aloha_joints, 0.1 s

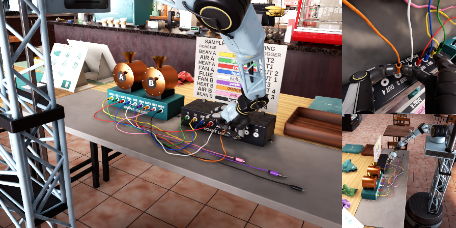R joints 73 103 49 78 -37 32 -124, 662 -265 53, 33 54 -77, -9 83 55, 6, tips 0 -17 158, 30 95 176, 0 13 161, -30 94 176. Torso joints 826. Base. Camera -430 -819 586, 73 57 -36, 62 -78 3
[1.268, 1.803, 0.848, 1.358, -0.654, 0.554, -2.165, 0.04, 0.000, -0.017, 0.158, 0.030, 0.095, 0.176, 0.000, 0.013, 0.161, -0.030, 0.094, 0.176, 0.826, 0.000, 0.000, 0.000]

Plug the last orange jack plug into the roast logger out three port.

[1.255, 1.806, 0.855, 1.341, -0.649, 0.561, -2.164, 0.00, 0.000, -0.007, 0.152, 0.030, 0.094, 0.176, 0.000, -0.002, 0.152, -0.030, 0.095, 0.176, 0.826, 0.000, 0.000, 0.000]
